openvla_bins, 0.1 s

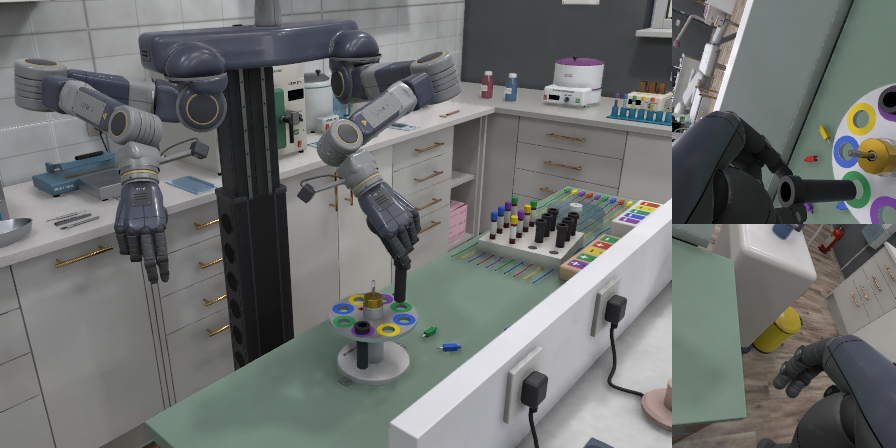R -291 70 993, 3 93 38, 23 36 -90, 45, tips 15 17 124, 24 77 125, 7 77 126, -10 40 66, -21 39 60. L 117 63 1085, 38 79 49, -40 -34 85, 12, tips 15 -27 125, 15 -63 126, 7 -45 62, -10 -43 56, -22 -42 51. Base. Camera 677, -2 -93 -38

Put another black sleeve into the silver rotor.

128 128 128 128 128 128 121 128 128 128 128 128 128 128 128 128 128 128 128 128 128 128 130 133 129 128 128 128 0 128 128 128 128 128 128 128 128 128 128 128 128 128 128 128 128 128 128
